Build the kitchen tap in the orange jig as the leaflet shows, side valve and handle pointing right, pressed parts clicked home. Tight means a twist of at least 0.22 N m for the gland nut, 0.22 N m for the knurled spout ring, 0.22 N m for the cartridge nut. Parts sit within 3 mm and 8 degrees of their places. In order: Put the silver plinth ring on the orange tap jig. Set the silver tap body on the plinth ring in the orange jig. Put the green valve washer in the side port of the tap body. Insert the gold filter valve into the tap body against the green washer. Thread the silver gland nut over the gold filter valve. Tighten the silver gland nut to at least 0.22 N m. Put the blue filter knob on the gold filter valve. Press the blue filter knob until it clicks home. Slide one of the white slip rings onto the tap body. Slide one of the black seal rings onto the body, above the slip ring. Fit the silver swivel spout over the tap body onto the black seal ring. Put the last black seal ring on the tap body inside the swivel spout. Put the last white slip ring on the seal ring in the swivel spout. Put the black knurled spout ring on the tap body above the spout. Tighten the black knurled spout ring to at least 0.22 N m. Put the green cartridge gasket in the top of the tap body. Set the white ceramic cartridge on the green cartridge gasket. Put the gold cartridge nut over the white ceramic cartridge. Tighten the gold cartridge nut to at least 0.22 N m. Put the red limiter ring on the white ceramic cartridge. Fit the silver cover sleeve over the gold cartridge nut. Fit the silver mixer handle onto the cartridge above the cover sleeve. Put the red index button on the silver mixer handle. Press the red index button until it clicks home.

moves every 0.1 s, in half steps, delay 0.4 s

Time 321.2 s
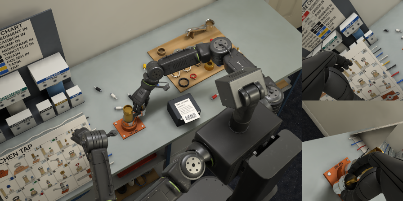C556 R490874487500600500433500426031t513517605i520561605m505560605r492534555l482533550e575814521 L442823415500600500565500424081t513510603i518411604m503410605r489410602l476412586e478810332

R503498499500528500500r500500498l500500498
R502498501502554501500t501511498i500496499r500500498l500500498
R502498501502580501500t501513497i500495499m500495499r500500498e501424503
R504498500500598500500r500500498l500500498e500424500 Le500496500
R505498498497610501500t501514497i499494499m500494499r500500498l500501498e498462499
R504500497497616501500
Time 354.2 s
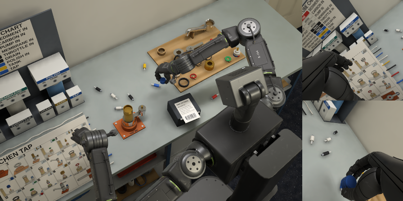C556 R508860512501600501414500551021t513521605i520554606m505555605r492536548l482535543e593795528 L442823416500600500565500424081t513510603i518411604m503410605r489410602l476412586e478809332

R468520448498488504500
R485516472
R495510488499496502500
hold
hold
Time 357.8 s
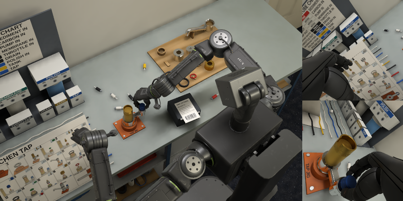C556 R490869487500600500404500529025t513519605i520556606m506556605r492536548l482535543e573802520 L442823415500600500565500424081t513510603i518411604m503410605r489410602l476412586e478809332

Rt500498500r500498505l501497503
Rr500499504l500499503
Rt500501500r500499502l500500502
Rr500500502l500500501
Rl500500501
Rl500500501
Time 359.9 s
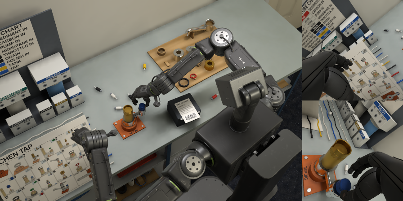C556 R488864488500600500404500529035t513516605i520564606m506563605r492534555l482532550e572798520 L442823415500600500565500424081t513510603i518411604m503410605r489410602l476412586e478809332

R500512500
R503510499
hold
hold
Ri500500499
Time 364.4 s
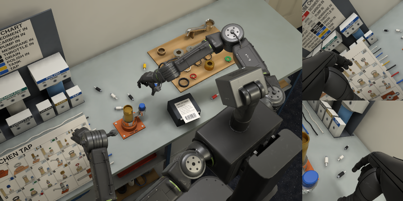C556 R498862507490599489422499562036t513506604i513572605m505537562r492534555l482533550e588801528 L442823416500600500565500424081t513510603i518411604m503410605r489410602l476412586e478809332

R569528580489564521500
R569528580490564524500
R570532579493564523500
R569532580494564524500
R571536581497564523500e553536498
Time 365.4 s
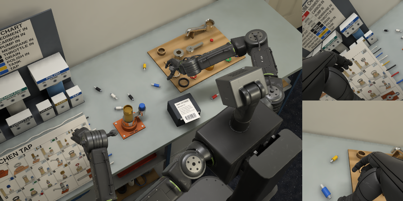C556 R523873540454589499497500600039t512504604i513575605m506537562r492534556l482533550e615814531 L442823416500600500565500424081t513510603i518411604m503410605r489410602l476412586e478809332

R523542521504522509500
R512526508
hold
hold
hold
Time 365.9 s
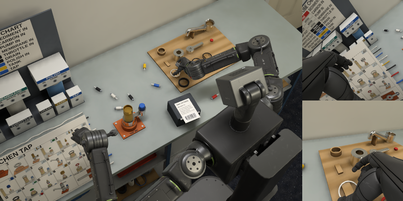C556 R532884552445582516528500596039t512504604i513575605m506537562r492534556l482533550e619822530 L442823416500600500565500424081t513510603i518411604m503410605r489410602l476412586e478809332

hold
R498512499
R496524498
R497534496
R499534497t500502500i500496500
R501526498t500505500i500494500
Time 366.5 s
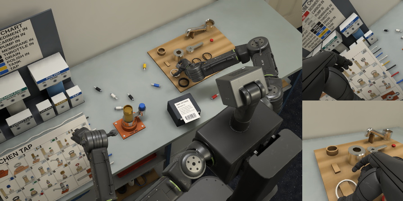C556 R532886553445582517530500596039t512504604i513575605m506537562r492534556l482533550e619823530 L442823416500600500565500424081t513510603i518411604m503410605r489410602l476412586e478809332

R503516499i500494500
Rt500504500i500494500
R503502499t500504500i500495500
Rt500499500i500499500
Rt500504500i500496500m500500499r500500499l500500499
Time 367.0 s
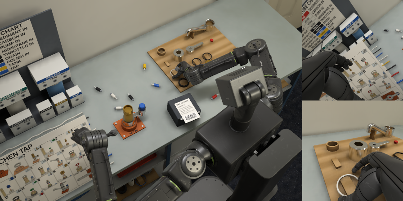C556 R531892552445582517530499596034t512507604i513570605m506537562r492534556l482533550e617826529 L442823416500600500565500424081t513510603i518411604m503410605r489410602l476412586e478809332

Rt500508499i500492499m500500497r500500497l500500498
Rl501500498
Rt500509499i501491499m500500497l501500498
Rm500500497r500500498l501500498
Rr500500498l500500498
Rm500500497r500500498l500500498
hold
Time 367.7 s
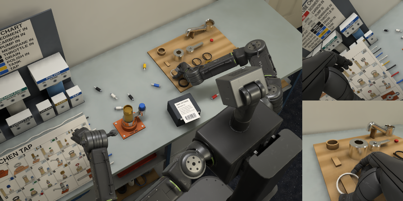C556 R532892552445582517530500596029t513510604i512566605m506537560r492534553l482533549e617826529 L442823416500600500565500424081t513510603i518411604m503410605r489410602l476412586e478809332

Rm500500497r500500498l500500498
R503496499
R501482498500496500500
R499464497500492500500m500501499r500501498l500501499
R489438486500478500500e519462507
R480418469500466500500
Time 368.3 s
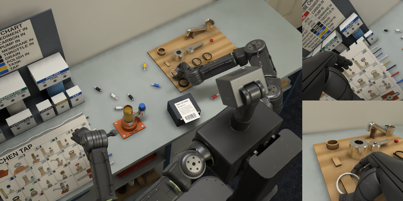C556 R532892552445582517530500596029t512510604i513566605m506537554r492534550l482533545e617826529 L442823416500600500565500424081t513510603i518411604m503410605r489410602l476412586e478809332

R461404449500452500500
R446404430500442500500r499501499l500501499
R435412417499434502500e501452507
R431422411499430502500e486452506
R430432408499430502500e481456506
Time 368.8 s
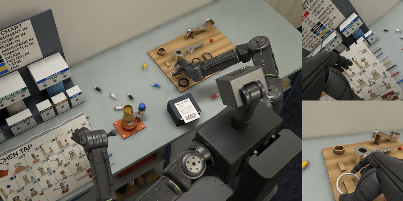C556 R529881549443582509515499599030t512510604i513566605m506538553r492535548l482534544e620820530 L442823416500600500565500424081t513510603i518411604m503410605r489410602l476412586e478809332

R430440408500430500500
R429446407500430500500
R428450409500428500500
R426454408499428502500e441454501 Le497500501
R426456408499428502500
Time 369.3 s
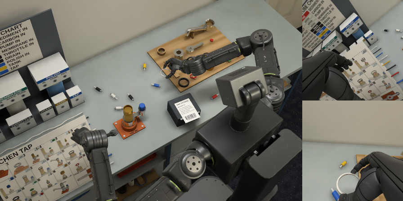C556 R515866531445582483470500596030t512510604i513566605m506538553r491536547l482535543e618811531 L442823416500600500565500424081t513510603i518411604m503410605r489410602l476412586e478808332

R424460407499430502500
R423462404499430502500
R421464401499430502500
R419468400499432502500
R413470394499432502500
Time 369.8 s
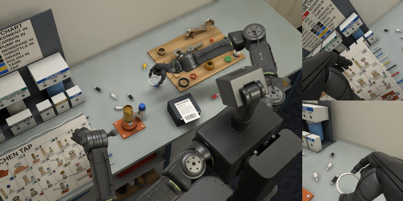C556 R501858512460582460430500571030t512510604i513566605m506538553r491536547l482535543e606803531 L442823416500600500565500424081t513510603i518411604m503410605r489410602l476412586e478809332

R408476390499434502500
R413490390499438502500
R424506398498444504500
R446520425498458504500
R468530452498472504500
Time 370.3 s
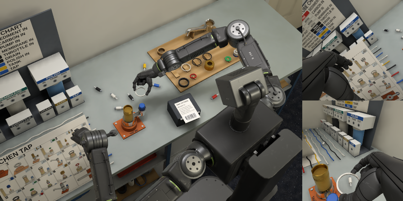C556 R485852492482583446405501532030t512510604i513566605m506538553r491536547l482535543e586796526 L442823415500600500565500424081t513510603i518411604m503410605r489410602l476412586e478809332

R486524475
R497516489t501509499
R500506496500498500500
hold
hold
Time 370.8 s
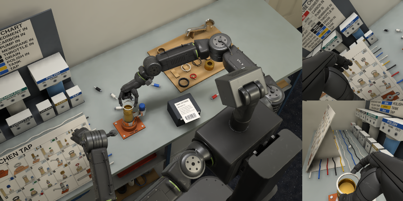C556 R475855478497582443400500505030t512510604i513566605m506538553r491536547l482535543e572809520 L442823415500600500565500424081t513510603i518411604m503410605r489410602l476412586e478809332

hold
R502500501499500488500
R500504500498500479500
R500508500498500474500
R500510500498500477500e468492479
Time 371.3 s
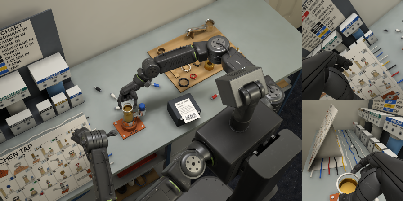C556 R474856478498582443400500504030t513510604i513566605m506538553r491536547l482535543e571810519 L442823415500600500565500424081t513510603i518411604m503410605r489410602l476412586e478809332

R503508499501500485500
R506504501
R507502499502500505500
R507504499501500516500
R507506499502500523500
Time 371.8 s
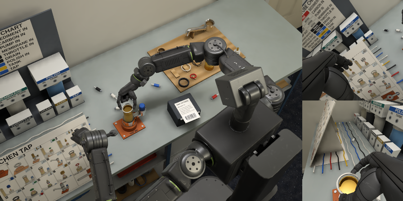C556 R474858478509581442401514504030t513510604i513566605m506538553r491536547l482535543e567809516 L442823415500600500565500424081t513510603i518411604m503410605r489410602l476412586e478809332

R506508501501500525500
R505508498501500521500
R503506499
R503504499
hold
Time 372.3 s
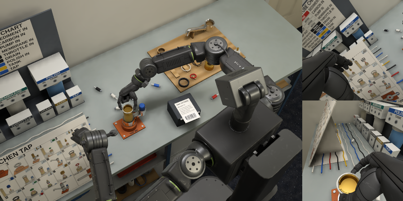C556 R475859478502582443400505504030t513510604i513566605m506538553r491536547l482535543e570810518 L442823416500600500565500424081t513510603i518411604m503410605r489410602l476412586e478809332

hold
hold
hold
R504508502488500501500
R504518502479500501500
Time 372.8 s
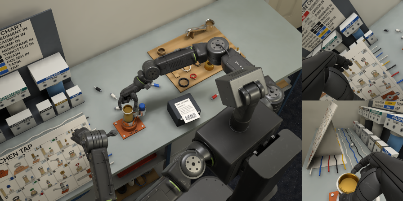C556 R475860478497582443400500504030t513510604i513566605m506538553r491536547l482535543e571812519 L442823415500600500565500424081t513510603i518411604m503410605r489410602l476412586e478809332

R503530504475500501500
R503534504477500502500
R504540502484500501500
R503544499
R503548499
R503548499
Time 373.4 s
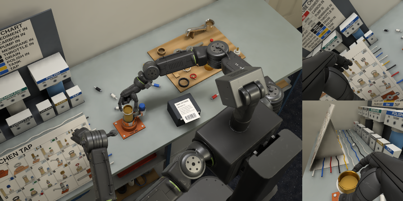C556 R475864478498575434400500504030t513510604i513566605m506538553r491536547l482535543e572820519 L442823416500600500565500424081t513510603i518411604m503410605r489410602l476412586e478809332

R503542499
R503536499e497520489
R503528499e496514491
R502520501e499510493
R503512499e498508495
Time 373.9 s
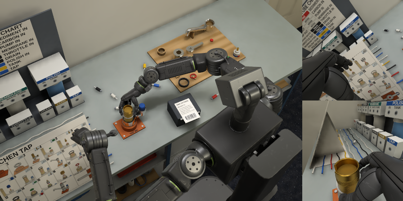C556 R475873478498573431400500504030t513510604i513566605m506538553r491536547l482535543e572828516 L442823415500600500565500424081t513510603i518411604m503410605r489410602l476412586e478809332

Re497504496
hold
hold
hold
Rt501506500i500493499
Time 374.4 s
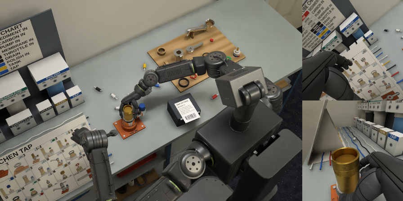C556 R475877478497573431400500504030t513510604i513566605m506538553r491536547l482535543e572830515 L442823415500600500565500424081t513510603i518411604m503410605r489410602l476412586e478809332

Rt500502500i500498500
Rt500499500i500501500
Rt500499500i500502500
Rt500498500i500502500
Rt500498500i500502500
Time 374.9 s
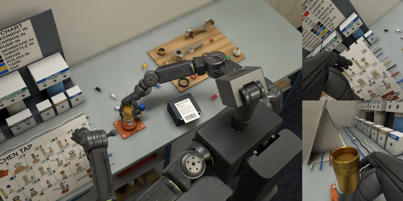C556 R475877478497573431400500504030t513509604i513566605m506538553r491536547l482535543e572830515 L442823415500600500565500424081t513510603i518411604m503410605r489410602l476412586e478809332

Rt500496500i500505500m500500501r500500501l500500501
Rt500497500m500499505r500499504l500500502
Rm500500505r500499503l501498504
Rm500500505r500499505l500499503
Rm500500505r500499504l501499504
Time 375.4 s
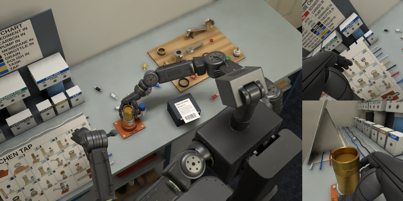C556 R475877478497573431400500504035t513506604i513570605m506538553r491536547l482535543e572830515 L442823415500600500565500424081t513510603i518411604m503410605r489410602l476412586e478809332

R503496499t500501500m500499504r500499504
R503496499m499500504r500500502l501499502
Rr500500501
Rl500500501
Rm500500502
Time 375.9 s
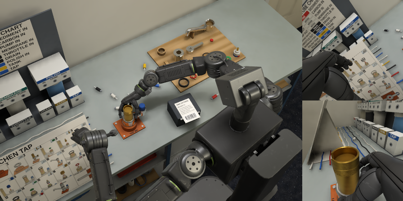C556 R475877478497573431400500504038t513505604i513573605m506536561r491534555l482533549e572830515 L442823416500600500565500424081t513510603i518411604m503410605r489410602l476412586e478809332

hold
Rm500501502
hold
R503498499
R503488508m501501502
R504476518
R504462531
R506454541m500500499
R504452545
R507450544t500499500i500501500
R514452539
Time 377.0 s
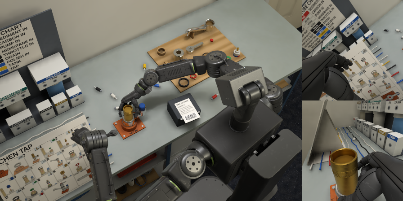C556 R475875480497573431400500504037t513505604i513573605m506537564r491534555l482533550e572829516 L442823415500600500565500424081t513510603i518411604m503410605r489410602l476412586e479809332

R527452539502502501500e526470524
R550460551504504502500e551472535
R575470572504506500500e575476543
R600482594507506499500e598482546
R617494610507508499500e612484544
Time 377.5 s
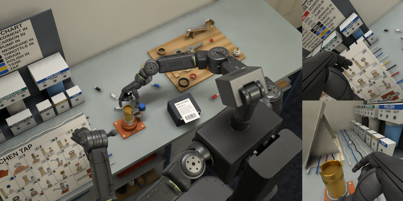C556 R476866488497573431400500504038t513505604i513574605m505537563r491534555l482533550e575824519 L442823415500600500565500424081t513510603i518411604m503410605r489410602l476412586e478809332

R626504619510508498500
R628512622510510498500
R630518623510510498500
R632522624510512498500
R632528624511512497500e604500504
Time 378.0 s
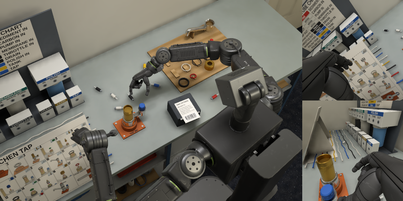C556 R491862504494576435400500509039t513505604i513574605m505537563r491534555l482533550e594820528 L442823416500600500565500424081t513510603i518411604m503410605r489410602l476412586e478809332

R632530624513512497500e595498499
R630532623513510497500e581498496
R629534620511510497500
R628536622511512497500
R627540619511512497500
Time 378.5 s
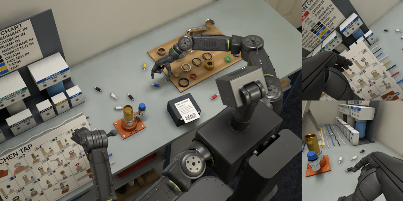C556 R516866529489580441401499517039t513505604i513574605m505537563r491534555l482533550e616821530 L442823416500600500565500424081t513510603i518411604m503410605r489410602l476412586e478809332

R626544619511510497500
R620548611511510497500e519512494
R606552600508508497500e499514497
R589552581508508497500
R561550556
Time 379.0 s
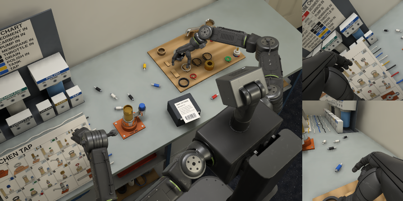C556 R541873553487584448403500524039t513505604i513574605m505537563r491534555l482533550e629822529 L442823416500600500565500424081t513510603i518411604m503410605r489410602l476412586e478809332

R538544535
R519530516
hold
hold
hold
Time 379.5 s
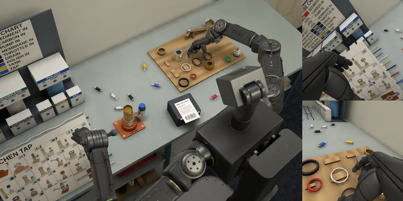C556 R559883570485587453404499529039t513505604i513574605m505537563r491534555l482533550e628826528 L442823416500600500565500424081t513510603i518411604m503410605r489410602l476412586e478809332

R501500498
hold
hold
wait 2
R500498496
hold
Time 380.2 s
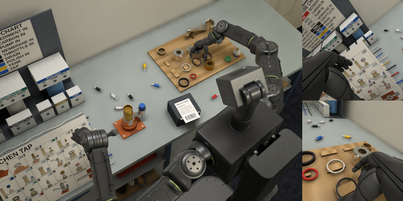C556 R560886572485587453404500529039t513505604i513574605m505537563r491534555l482533550e627827528 L442823416500600500565500424081t513510603i518411604m503410605r489410602l476412586e478809332

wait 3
R500512500
R498524499
R498534499
R498534499t500503500i500496500
R500524500t500506500i500494500
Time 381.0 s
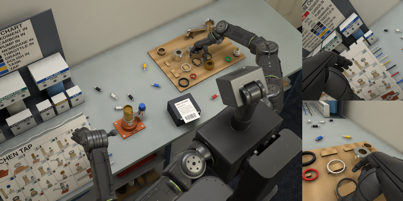C556 R560886572485587453404500529039t513505604i513574605m505537563r491534555l482533550e627827528 L442823416500600500565500424081t513510603i518411604m503410605r489410602l476412586e478809332

R501516498i500494500
Rt500505500i500494500
Rt500504500i500495500
Rt500503500i500496500m500499499
Rt500508500i501493500m500500497r500500498l500500498
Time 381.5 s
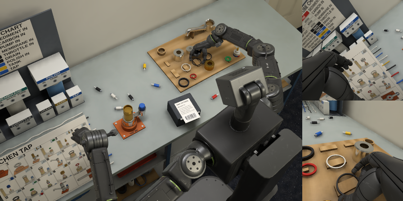C556 R559892572485587453404500529032t513509604i513569605m505537563r491534555l482533550e624830527 L442823416500600500565500424081t513510603i518411604m503410605r489410602l476412586e478809332

Ri501492500m500500497
Rt500509499i501491499m500500497r500500497l501500498
Rm500500497l501500498
Rr500500498
Rm500500497r500500498l500500498
hold
Rm500500497r500500498l500500498
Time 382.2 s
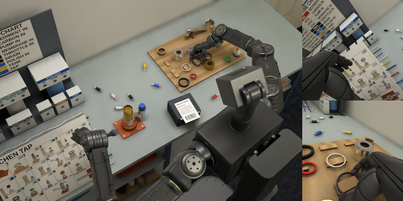C556 R559892572485587453404500529029t513511604i513567605m506537559r491534553l482533548e623830527 L442823416500600500565500424081t513510603i518411604m503410605r489410602l476412586e478809332

hold
R501496498
R499484497m500501499r500501499l500501499
R495466493
R480446474500496500500
R461432453500494500500
R435424426500492500500r500501499l500501499e529458506
R415422402500490500500
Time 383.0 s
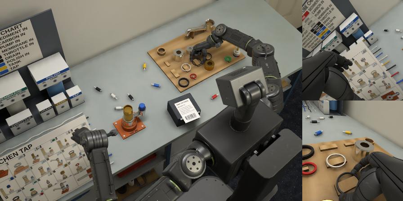C556 R559891572485587453404500530029t513510604i513567605m506538554r492534549l482534544e625829527 L442823416500600500565500424081t513510603i518411604m503410605r489410602l476412586e478809332

R399424385500488500500
R392428377499488502500
R388432373499486502500
R387436370499486502500e452472514
R385440369499484502500
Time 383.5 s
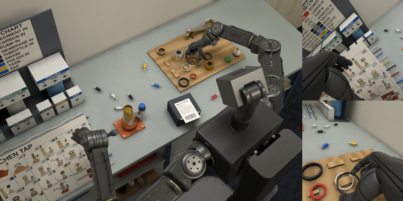C556 R549878560488588453403500525029t512511604i513567605m506538554r492535548l482535543e630822528 L442823416500600500565500424081t513510603i518411604m503410605r489410602l476412586e478809332

R383444368499484502500
R383446368499484502500t501509499r500501500
R384450366499484502500e401476505
R384452366499486502500
R384456366500486500500
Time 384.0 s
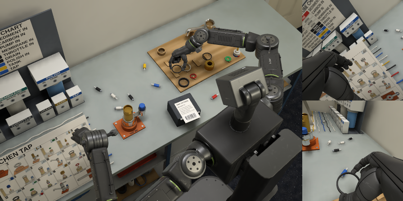C556 R527866536492588453401500516029t512511604i513567605m506538554r492535548l482535543e621817531 L442823416500600500565500424081t513510603i518411604m503410605r489410602l476412586e478809332

R384458366500486500500
R384462366499486502500e368478473
R384468366499488502500e364476462
R387476370499488502500
R398490383501490503500
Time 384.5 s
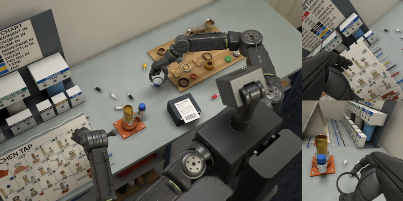C556 R506858513497587452400500507029t513511604i513567605m506538554r492536548l482535543e605813531 L442823416500600500565500424081t513510603i518411604m503410605r489410602l476412586e478809332

R413502402501492503500
R440518429
R466526458
R485524481
hold
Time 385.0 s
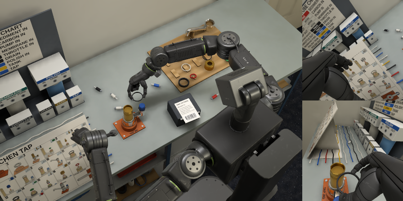C556 R481852485502587451400501497029t513511604i513567605m506538554r492536548l482535543e575810522 L442823415500600500565500424081t513510603i518411604m503410605r489410602l476412586e478809332

hold
hold
hold
R503498499
R503498499501500498500
